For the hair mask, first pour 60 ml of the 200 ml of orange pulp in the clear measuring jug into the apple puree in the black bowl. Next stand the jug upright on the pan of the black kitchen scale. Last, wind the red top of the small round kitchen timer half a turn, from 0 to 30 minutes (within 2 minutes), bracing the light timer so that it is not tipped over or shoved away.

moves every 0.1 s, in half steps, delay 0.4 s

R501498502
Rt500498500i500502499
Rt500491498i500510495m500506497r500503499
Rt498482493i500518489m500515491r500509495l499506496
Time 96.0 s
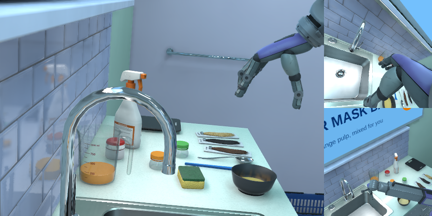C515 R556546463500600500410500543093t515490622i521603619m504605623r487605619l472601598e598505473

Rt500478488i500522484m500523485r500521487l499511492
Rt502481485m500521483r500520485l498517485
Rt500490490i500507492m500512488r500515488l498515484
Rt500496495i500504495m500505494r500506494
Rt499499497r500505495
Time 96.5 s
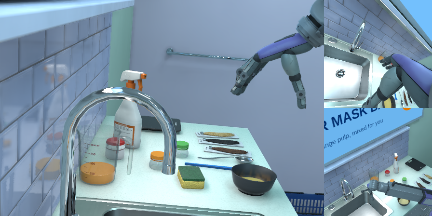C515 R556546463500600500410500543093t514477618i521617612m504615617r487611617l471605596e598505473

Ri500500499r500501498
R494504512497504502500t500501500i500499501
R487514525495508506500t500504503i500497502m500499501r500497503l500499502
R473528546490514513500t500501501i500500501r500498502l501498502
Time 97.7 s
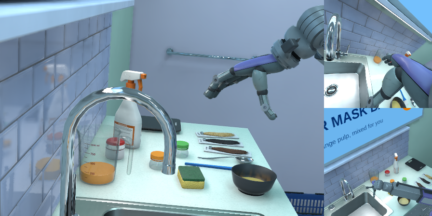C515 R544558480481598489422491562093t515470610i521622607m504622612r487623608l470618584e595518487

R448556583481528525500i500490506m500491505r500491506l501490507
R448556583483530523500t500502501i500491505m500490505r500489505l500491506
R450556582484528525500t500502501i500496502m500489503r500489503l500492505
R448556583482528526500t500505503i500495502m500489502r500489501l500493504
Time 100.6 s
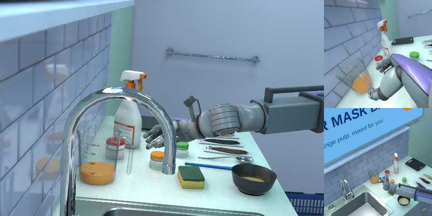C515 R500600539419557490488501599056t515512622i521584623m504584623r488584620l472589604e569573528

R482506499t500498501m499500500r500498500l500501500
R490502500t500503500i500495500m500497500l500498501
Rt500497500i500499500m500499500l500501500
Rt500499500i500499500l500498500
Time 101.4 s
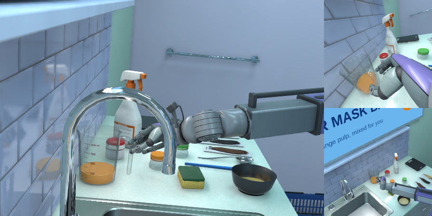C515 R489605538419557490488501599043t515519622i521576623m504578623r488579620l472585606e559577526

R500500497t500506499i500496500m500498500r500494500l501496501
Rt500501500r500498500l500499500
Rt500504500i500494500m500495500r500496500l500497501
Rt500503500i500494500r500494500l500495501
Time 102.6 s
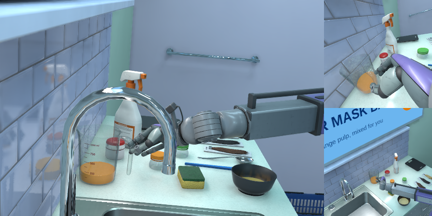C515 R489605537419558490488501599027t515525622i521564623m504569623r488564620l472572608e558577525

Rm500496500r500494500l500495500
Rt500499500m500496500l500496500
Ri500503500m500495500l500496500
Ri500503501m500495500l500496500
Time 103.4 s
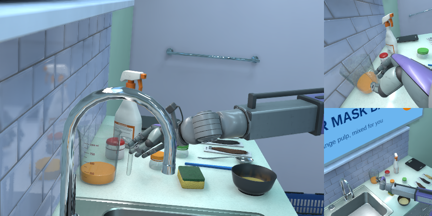C515 R489605537419558490488500599021t515527622i521565622m504560623r488552620l472561608e558577525

Rt501509498i500496499m500492497
Rt502511497i500494499m501491497
Rt502513496
Rt502517494i499493499m501491497
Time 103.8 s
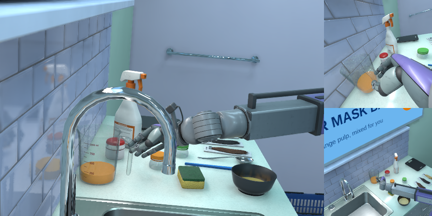C515 R489605537419558490488500599016t515532621i521563622m504563623r488558620l473561608e558577525

R504498502t502518493i499493498m500491496
R507498499t502520493i499491498m500489496r500499500l500499500
R512498499i500490498r500498500l500498500
R516498498500502500500t503519493
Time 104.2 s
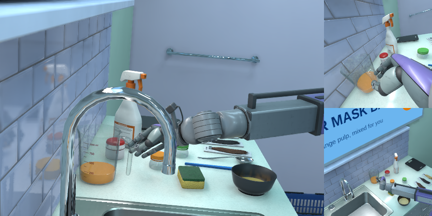C515 R489605537419558490488500599014t515532622i521562622m504561623r488558620l473560608e558577525

R520498490500510500500t503520492i500489497m500488495
R521498478500520500500t503518493i499490497m500496499r500497500l500497500
R521498471500524500500i499494498m500498500r500496500l500496499
R520498470500526500500i499493498
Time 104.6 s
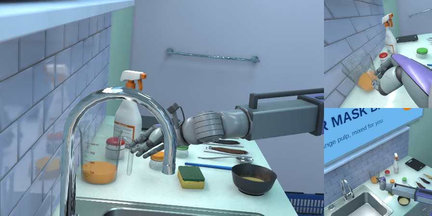C515 R490605537419558490488500599006t514537621i521560622m504556622r488557620l473558608e559577525

R516496475500522500500t499492505i501500500m500502502
Rt499495505i501498500m500500502
Rt500497504i501496499l500501501
Rt500501500i500498499m500501500l500500501
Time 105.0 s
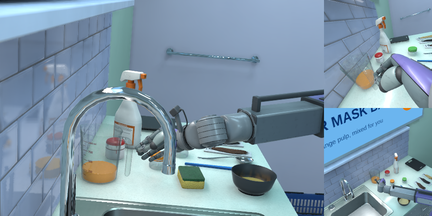C515 R494605534418558499499500600000t516547617i521556621m504552621r488554620l472555607e560577518

R507496502500498500500t501504498i499498499m500500499l501499500
R518492507500492500500t501501498i499500500m500502499r500502500l500502500
R527490515500484500500t500498500i500501500m500502500r500503500l500503501
R520488530496472498500t500492501i500505502m500507501r499509501l500505500
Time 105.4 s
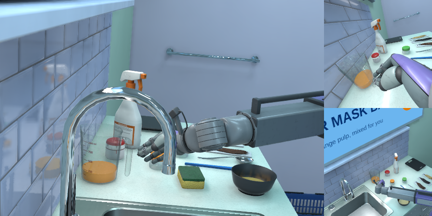C515 R496605531419558507509500600000t515542622i522554621m504552623r488552620l472554607e558577512

R507486538493464498500t500495501i500504501m500504501r500505500l500505501
R493486543493460498500t500493500i500506501m500506500r500506500l500506500
R484488545493460498500t500498500i500501500m500501500r500501499
R481488547493460498500t500496500i500504501m500504500r500504499l499507500
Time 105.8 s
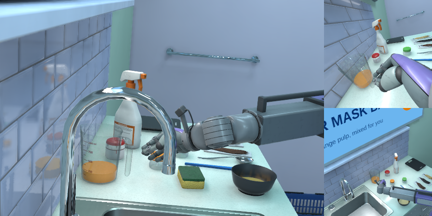C515 R499604532418558501501500600000t515542621i521555621m504554622r488554620l472556607e562576515

R480488546493460498500t500498500i500501500m500502500r500502499l500502500
R480488546494460499500t500495500i500505501m500505500r500505500l500504500
R479488544494460502500t500498500i500502500m500502500r500502500l500503500
R480488543495462504500t500495500i500505500m500505500r500505500l500504500
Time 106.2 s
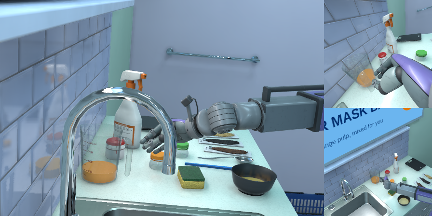C515 R498602538422559480478505597010t515535622i521560622m504560623r488561620l472562608e568573532

R481490540495466504500t500498500i500502500m500502500r500501500l500502500
R480490536495470504500t500495500i500505500m500504500r500504500l500504500
R480492533496472505500t500498500i500502500m500502500r500502500l500501500
R482492529499474506500t501495500i500505500m500505500r500505500l500504500
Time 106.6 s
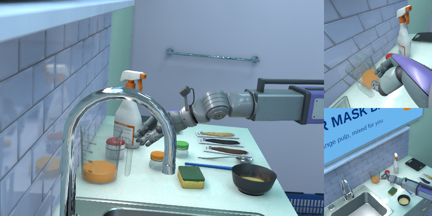C515 R493600547433558454449509586017t515531622i521564623m504564623r488565619l472567608e567571551

R484494528499476506500t501498500i500502500m500502500r500502500l500502500
R482494526498478507500t500495500i500504500m500504500r500505500l500505499
R482496526498478507500t500498500i500502500m500502500r500502500l501502500
R483498523498476507500t500495500i500505500m500505500r500505500l501505499
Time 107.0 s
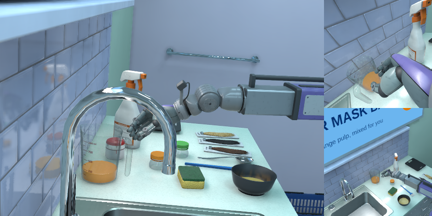C515 R489599553442555440433509573025t514528622i521568623m504568623r487568619l472570608e564571566

R484504522496476508500t500498500i500502500m500502500r500502500l500502500
R482508522496476508500t500495500i500504500m500504500r500504500l500504499
R483514523496476508500t500498500i500501500m500502500r500501500l500502500
R481516525495474509500t500495500i500505500m500505500r500505500l500504499
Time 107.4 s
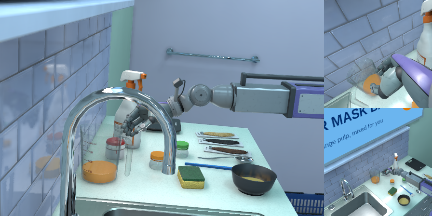C515 R485598558450552431422507562033t515524622i521572623m504572623r487573619l472574608e559572577

R484516522493474511500t500498500i500502500m500502500r500502500l500502500
R487510520493480511500t500495500i500505500m500504500r500505500l500504499
R493504513496488508500t500493500i500506500m500506500r500506500l500506498
R498498507t500490500i500509500m500509500r500509500l500508498
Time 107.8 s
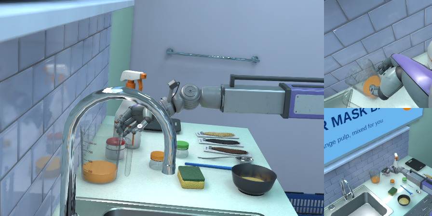C515 R482600561459549423413505550041t515520622i521576623m504576623r487576619l473578607e553576587

R502498503t500489500i500510499m500511500r500511500l500508498
R504496502498500501500t500489500i500511499m500511500r500511500l500508497
Rt500489500i500511498m500511500r500511500l499509496
R503498500t500489500i500511498m500511500r500508500l499510496
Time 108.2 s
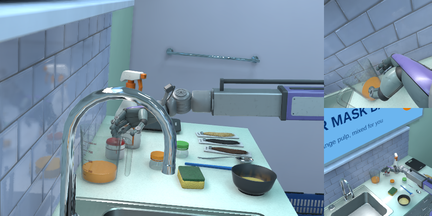C515 R479602565467543416407501537051t515515622i521581623m504581623r487581619l472583606e547581596

Rt500488500i500510497m500511500r500508500l499509495
Rt500488498i500510496m500511498r500509498l500508495
Rt500488496i500509496m500511496r500513496l501506496
Rt500489495i500511494m500510494r500513494l501508495
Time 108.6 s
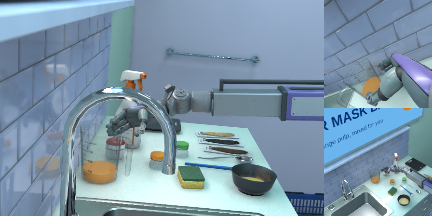C515 R479602565467542415407500536081t515500622i521596621m504596623r487596620l472595602e547582597

Rt499489495i500511493m500511493l500510492
Rt501489495i500508493m500511492r501508495l498512489
Rt500489492i500513490m500511492r501509494
Rt501489491i500512490m500511491r500511492l498508491
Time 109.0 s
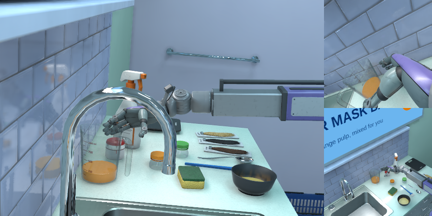C515 R479603565467542415407500536093t515485619i521608617m504610620r487609617l472604597e547582597

Ri500509492m500508493
Rt500496496r500506495l499504495
Rr500505495l499503497
R499498498t500500499i500499501m501499501r500502498l500501499
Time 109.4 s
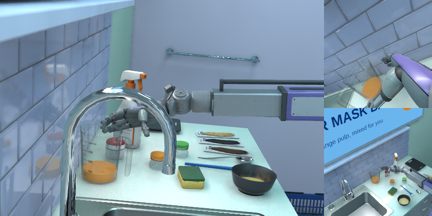C515 R479603565467542415407500536093t515470612i521622607m504623611r488621610l470617586e547582597

R491506489i500499501
R480514477t500502501i500498502m500498502r500497502l501498502
R473522465500502500500i500499501m500499500
R468526459t500506504i500496502m500498501r500496504l501497504
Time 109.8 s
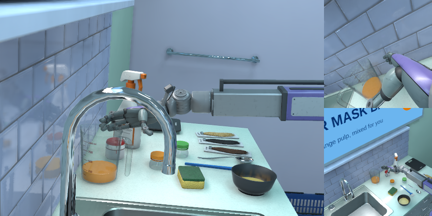C515 R479603565467542415407500536093t515465607i521628601m503630605r488629603l469622580e547582597

R471528459t500504502i500497503m500497503r500497503l500499502
R475528461t500503502i500498501m500499500r500496503l501498503
R483522468t500510506i500494504m500496502l501498502
R488516474t501502503i500498502m500498502r500497502l501498502
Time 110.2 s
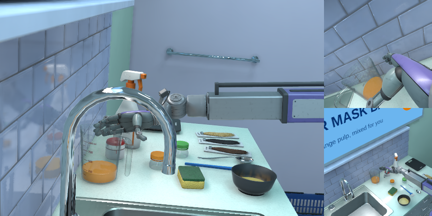C515 R475606560467542416407500537093t515467607i521626603m504628607r488627604l469620582e544584593

R493510478t500501503i500497503m500497504l501498502
R494508482t500498501i500501500m500500502
Rt500504503i500499501m500500499
R500498497t500499500m500498501
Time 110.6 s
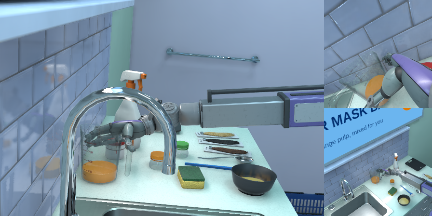C515 R469612552466542416407500537093t515474612i521621607m504624609r488623608l470618585e538590586

R503496500t500502500i500498501
Rt500505502i500496502m500497502
Rt500498499i501500500m500501500r500501500l500501499
Rt500501500i500498502m500498502r500497502l500498502
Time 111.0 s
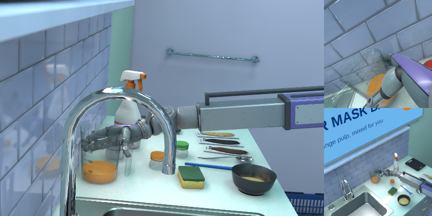C515 R468614549466542416407500537093t515475615i521620608m504623611r488621609l471616587e536592583

Rt500501500i500497503m500496504r500495504l501497503
Rr500495504
Rt500503501i500495504m500495504r500495503l501497503
Rt500504501i500499500m500494503r500494504l500496503
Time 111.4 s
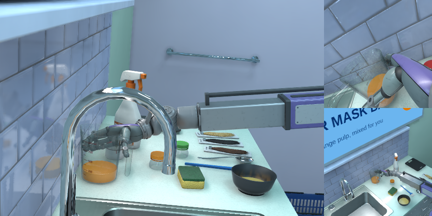C515 R468614549466542416407500537093t515477616i522618609m504621612r488622609l471616586e536591583

Rt500503502m500494504r500494504l500496504
Rt500503501m500494503l500495504
Rt500502501m500495503r500494503l500495504
Rt500502501i500501499m500499500r500493503l500495503
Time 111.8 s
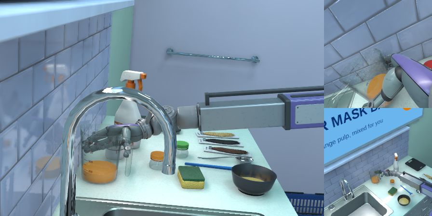C515 R468614549466542416407500537093t515479617i521615613m504616617r488615613l472612590e536591583

Rt500502501i500502499l500495503
Rt500503502r499496501l500496503
Rt500503502r499496500l500497503
Rt500503502r500495500
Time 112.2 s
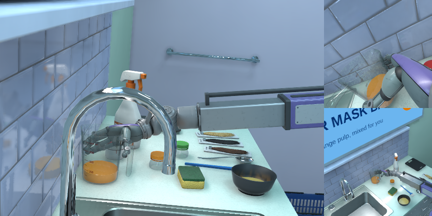C515 R468614549466542416407500537093t515483618i521615612m504610621r488608618l472606595e536591583

Rt500504502i500501500r500495500l500497502
Rt500504502r500499500
Rt500501500i500499500r500509498l500504497
Rt500514502i500493503m500496501l500506496
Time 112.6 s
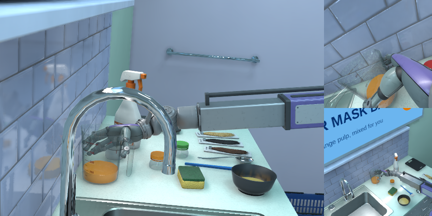C515 R468614549466542416407500537093t515486620i521617611m504610620r487602619l472601599e536591583

Rt501527502i499488504m500493501
Rt501534501i499486505m500490502r500498501l500501499
Rt501529501i500488504m500488502
Rt501523500i500488504m500487502r500496501
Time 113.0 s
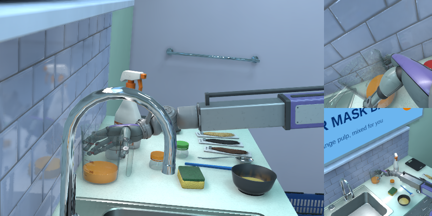C515 R468614549466542416407500537093t515488621i521617611m504610620r487603619l472600599e536591583

Rt501525500i500484506m500482504r500498501l500497502
Rm500483504r500497501
Rr500498501
Rt501528499r500496501
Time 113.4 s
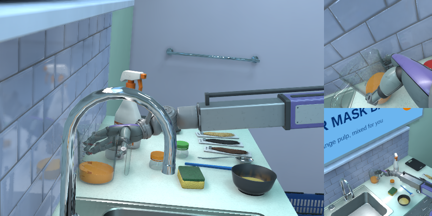C515 R468614549466542416407500537093t515500623i521611613m504609620r487606619l472604596e536591583

hold
hold
hold
hold
